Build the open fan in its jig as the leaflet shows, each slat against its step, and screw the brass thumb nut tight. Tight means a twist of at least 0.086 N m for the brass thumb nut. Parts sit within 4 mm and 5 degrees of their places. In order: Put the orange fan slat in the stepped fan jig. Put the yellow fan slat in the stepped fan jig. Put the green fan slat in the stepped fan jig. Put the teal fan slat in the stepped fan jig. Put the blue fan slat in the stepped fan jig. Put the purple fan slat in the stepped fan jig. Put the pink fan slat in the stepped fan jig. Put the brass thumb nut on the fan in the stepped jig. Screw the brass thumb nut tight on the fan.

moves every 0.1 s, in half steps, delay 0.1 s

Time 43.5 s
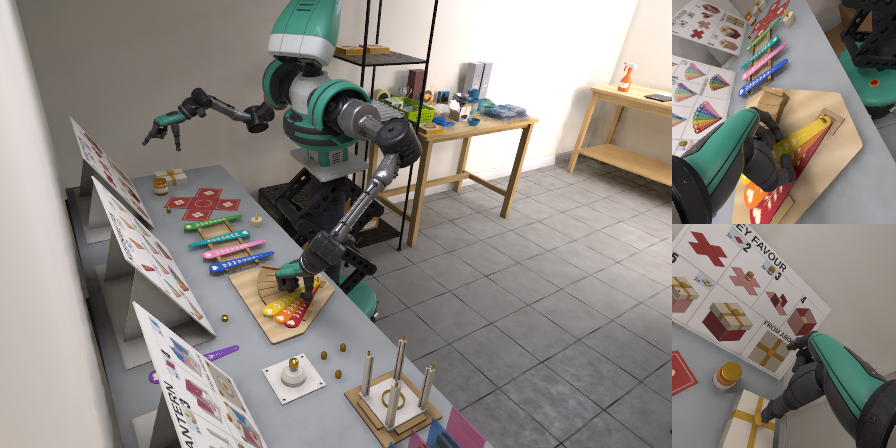C530 R352648638472595489416470455072t515488623i515606624m506544575r490540567l479539559e424645722 L485686480499600496574498433014t516473606i517433607m506455563r490457556l478458551e544593518

Lt500504500i499496500m500501505r500500503l500500503
Lt501503500m500500506r500501504l501502505
Li500498500m500500506r500502507l501503504
L500498500m500500506l501502504
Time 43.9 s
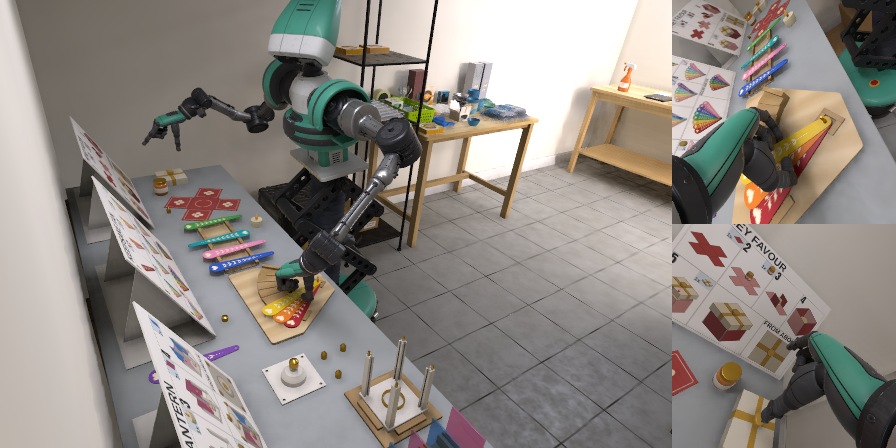C530 R352648638472595489416470455072t515488623i515606624m506544575r490540567l479539559e424645722 L485686480499600496575498433019t516477606i517429608m506456569r490458561l479460555e544593518

L500496500m500501505r500500503l500501503
L500488500r500500502
L500480500r500500502l500500502
L500472500
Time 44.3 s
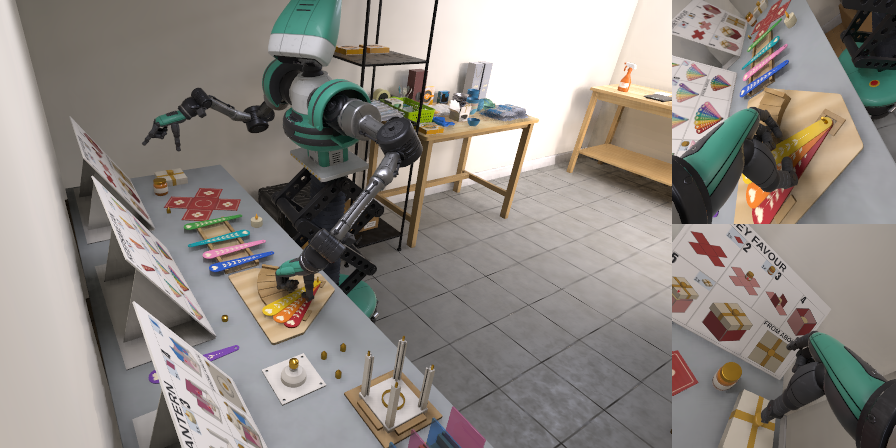C530 R352648638472595489416470455072t515488623i515606624m506544575r490540567l479539559e424645722 L485684480499600496575498433019t517477606i517429608m506457574r490459565l478461559e545592519

L500470500r500501501
L502476501r500501501
L500488500
hold
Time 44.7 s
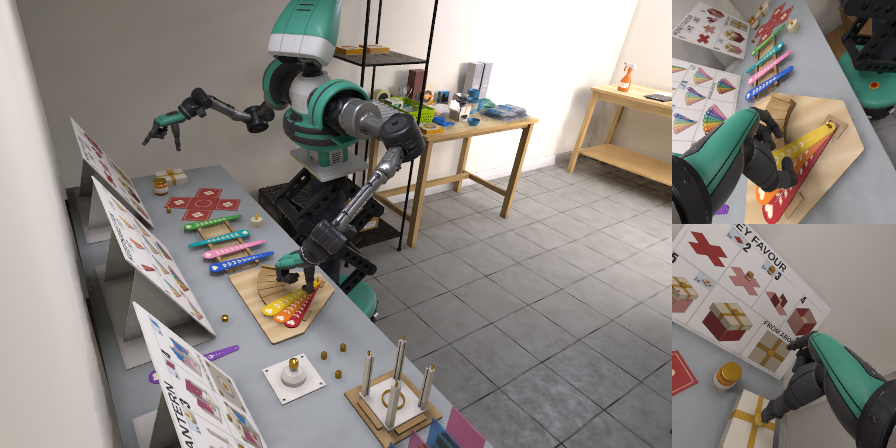C530 R352648638472595489416470455072t515488623i515606624m506544575r490540567l479539559e424645722 L485679480499600496575498433019t517477606i517429608m506457574r490460566l478461559e546590519

L500500500
hold
R500492500 L500492500
R502474501e505490491 L500476500e502482501
R502458501499500502500e512478487 L500460500e504466501
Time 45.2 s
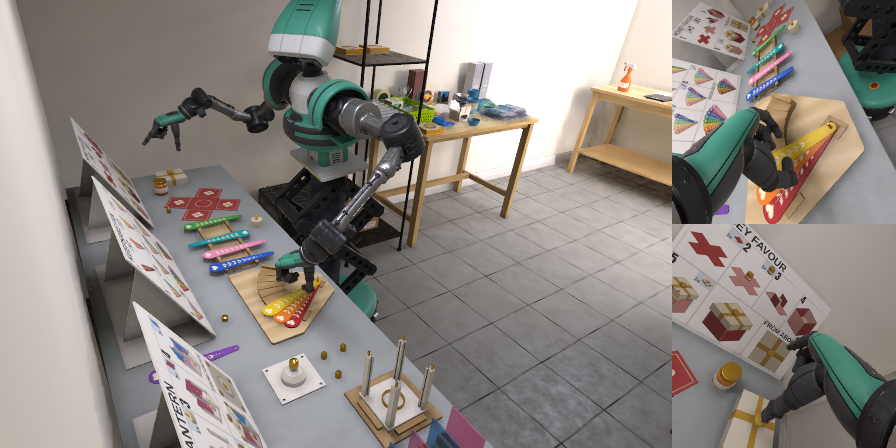C530 R352647638472595489416470455072t515488623i515606624m506544575r490540567l479539559e423645722 L485679480499600496574498433019t517477606i517429608m506457574r490460566l478461559e546590519

R502448501e513466485 L502452501e506460502
R502458501e510468486 L501458502e504464501
R500468500e512470487 L500466500e500468500
R498488499501500498500e513484489 L500484500e499480498
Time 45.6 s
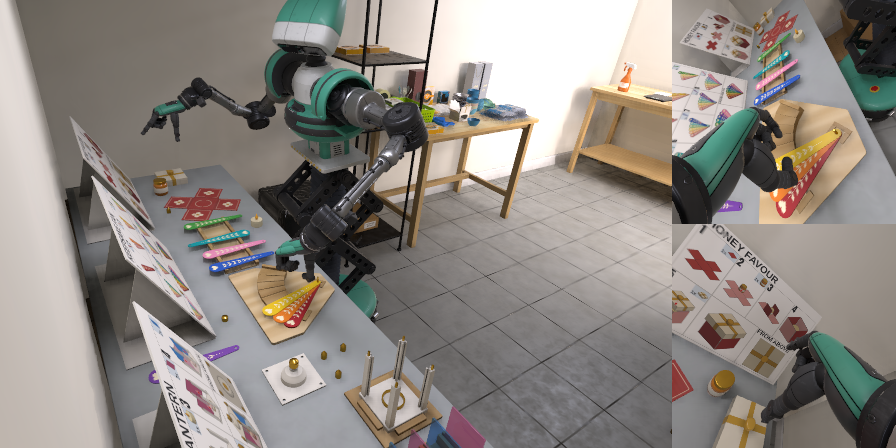C530 R352636638471595489416469455072t515488623i515606624m506544575r490540567l479539559e426638719 L485668480499600496574498433019t517477606i517429608m506457574r490460566l478461559e547581520

R498500499e509498492 L500498500
hold
hold
hold
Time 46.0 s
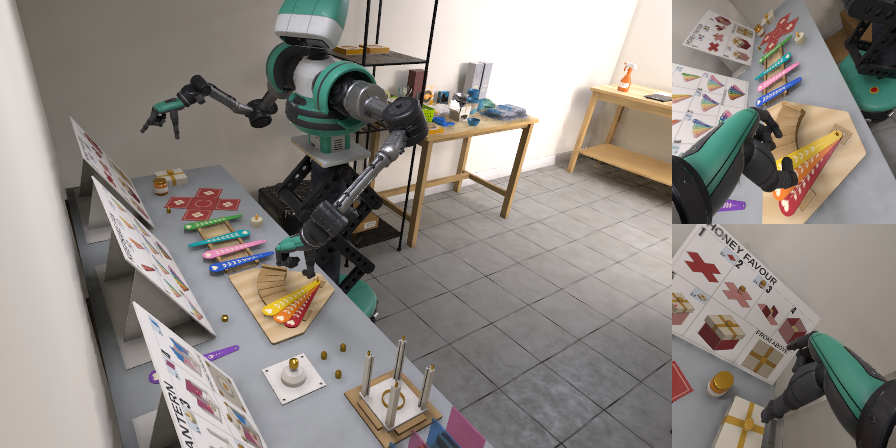C530 R352636638472595489416470455072t515488623i515606624m506544575r490540567l479539559e427638718 L485668480499600496574498433019t517477606i517429608m506457574r490460566l478461559e547580520

L490498514500502500500
L477500531498502501500
L457504556493504502500
L440506579488506505500
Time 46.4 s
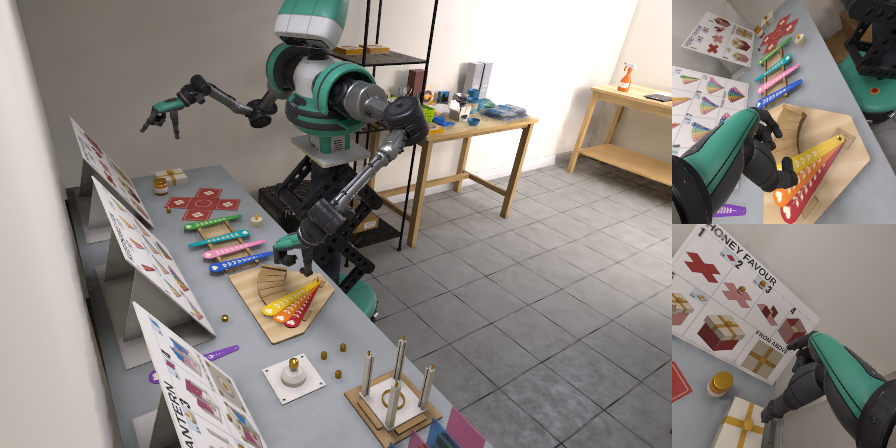C530 R352636638472595489416470455072t515488623i515606624m506544575r490540567l479539559e427637718 L482668484499600494574497433019t517477606i517429608m506457574r490460566l478461559e548578520

L430504592485508510500
L429504596486510513500
L429506596493510510500
L427506596498510508500
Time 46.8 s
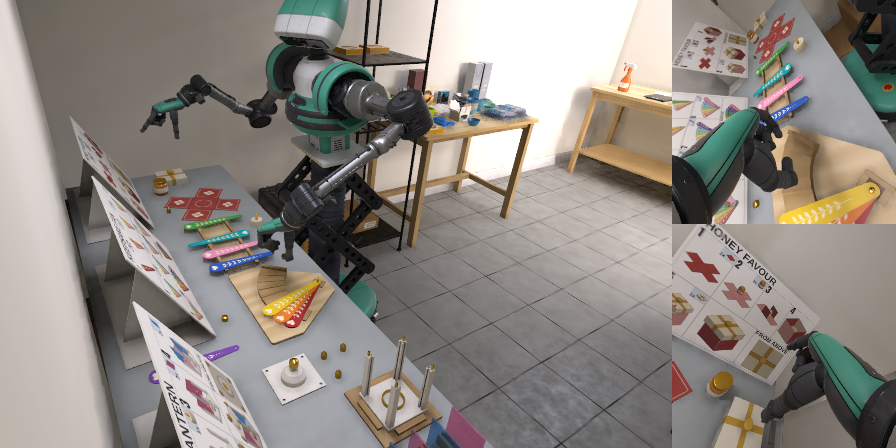C530 R352636638472595489416470455072t515488623i515606624m506544575r490540567l479539559e427637718 L469669501493599486570495429019t517477606i517429608m506457574r490460566l478461559e549576521

L425506595503510505500
L425506595505510504500
R500500500 L425506595505510504500
L425506595505512504500
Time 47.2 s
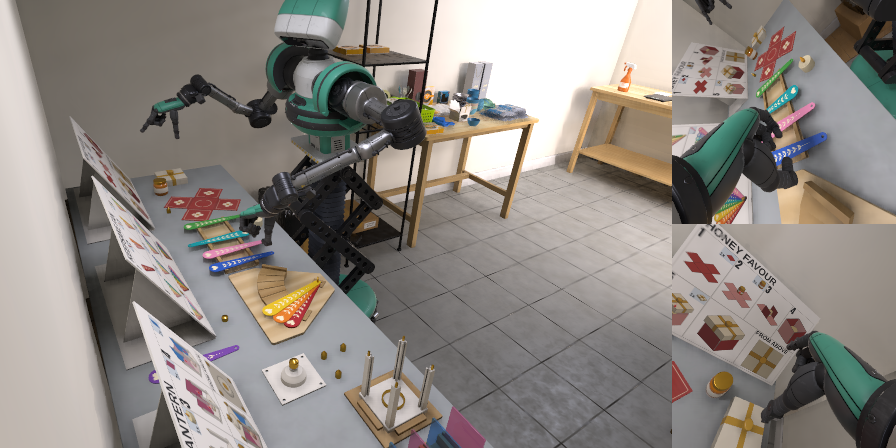C530 R352636638472595489416470455072t515488623i515606624m506544575r490540567l479539559e427637718 L451671524488598487564498423019t517477606i517429608m506457574r490460566l478461559e543586518

L425506595505512504500
L425506595505510504500
L425506595507510498500
L425506595511510491500
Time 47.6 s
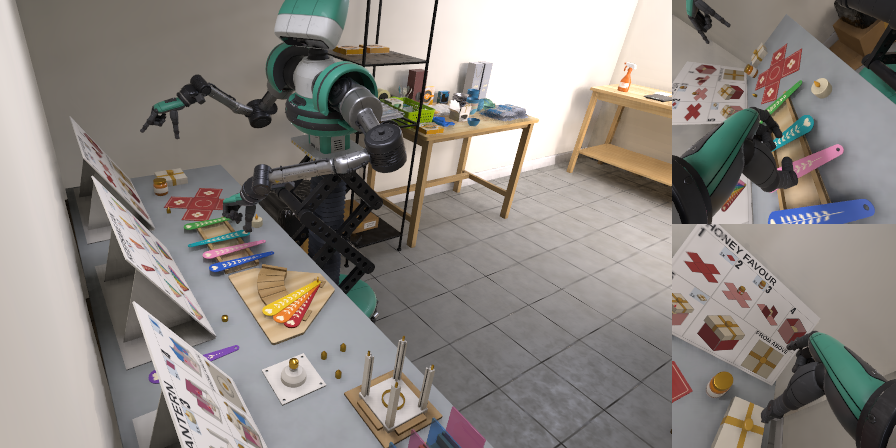C530 R352636638472595489416470455072t515488623i515606624m506544575r490540567l479539559e427637718 L435672545485599492558502418019t517477606i517429608m506457574r490460566l478461559e531603516

L423508594511508484500e397574510
L424510593509508482500e391562519
L435516581506508487500
L451524563505506491500
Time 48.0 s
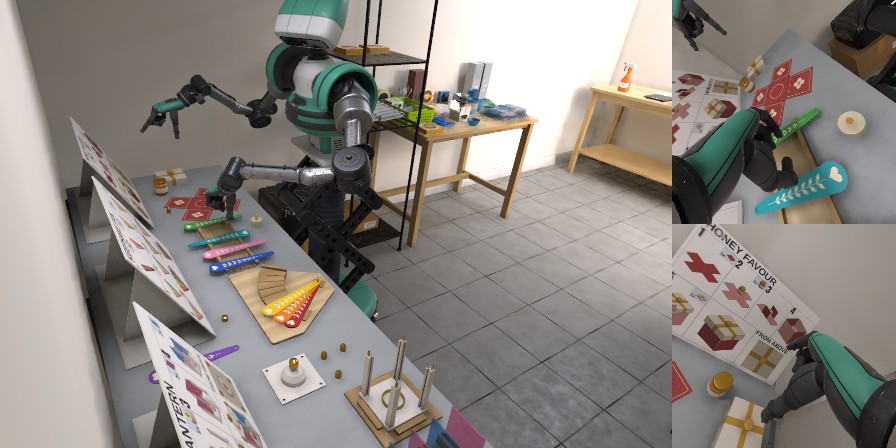C530 R352636638472595489416470455072t515488623i515606624m506544575r490540567l479539559e427637718 L420674565497600500552502415019t517477606i517429608m506457574r490460566l478461559e509617520

L473526536
L490518514
L499508502
hold
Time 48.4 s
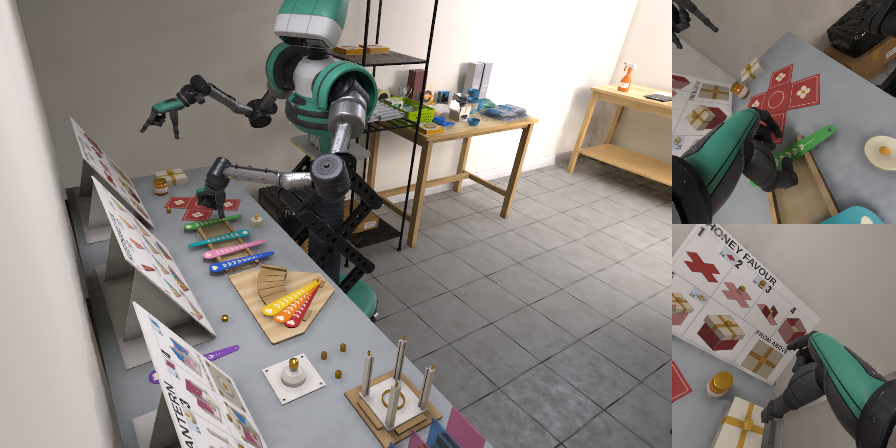C530 R352636638472595489416470455072t515488623i515606624m506544575r490540567l479539559e427637718 L415679572500600501551501414019t517477606i517429608m506457574r490460566l478461559e503621523

hold
hold
L498512499
L496522499
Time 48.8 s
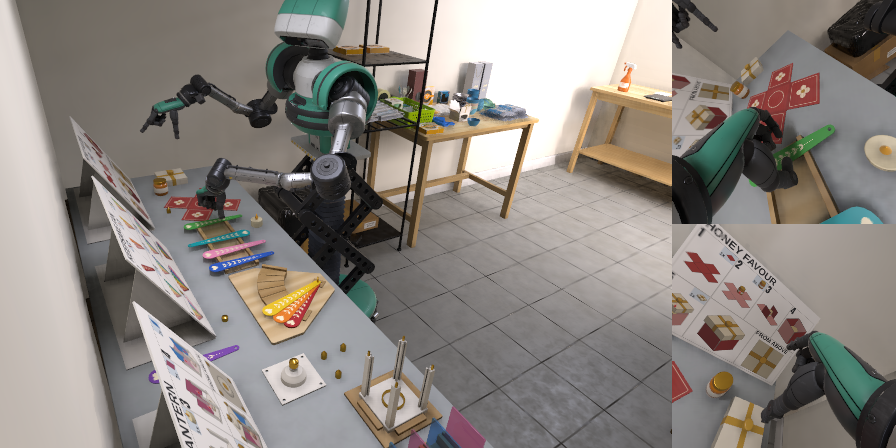C530 R352636638472595489416470455072t515488623i515606624m506544575r490540567l479539559e427637718 L414680571499600501551502414019t517477606i517429608m506457574r490460566l478461559e503621523

L498526499
L498522499
L498518499
L500510500
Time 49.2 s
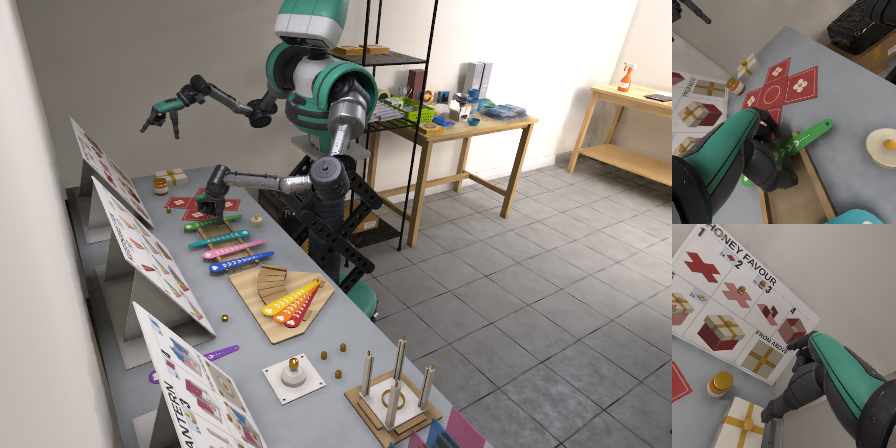C530 R352636638472595489416470455072t515488623i515606624m506544575r490540567l479539559e427637718 L414685571500600502551502414019t517477606i517429608m506457574r490460566l478461559e502623525

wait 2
L500500500
hold
Lt500497500i500503500
L500500500499498502500t501495500i501505500
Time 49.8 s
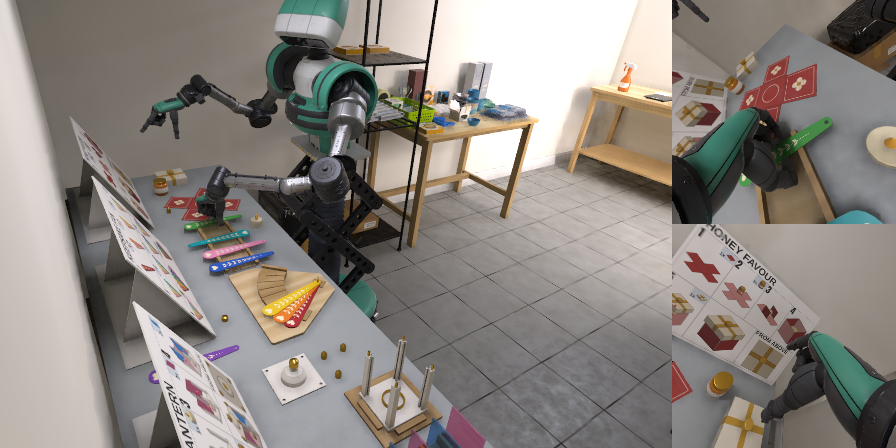C530 R352636638472595489416470455072t515488623i515606624m506544575r490540567l479539559e427637718 L414685571499600501551502414018t517477606i517429608m506457574r490460566l478461559e503623525

hold
Li500505500
Li500505500
Lt500502500i500501500
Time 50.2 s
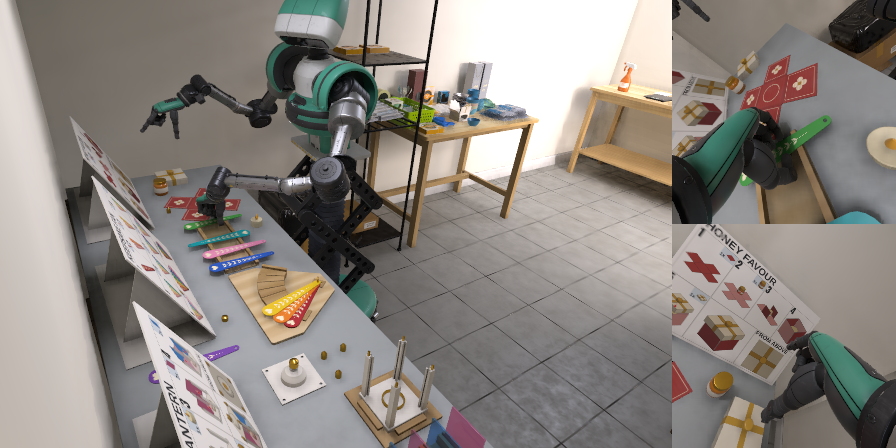C530 R352636638472595489416470455072t515488623i515606624m506544575r490540567l479539559e427637718 L414685571498600501552502414012t518473607i517435608m506457574r490460566l478461559e503623525

Lt500498499i501503498m500500499r500500499l501500499
Lt500494497i501506496m500500497r500500497l501500497
Lt501489496i502511495
Lm500500497r500500497l501500497
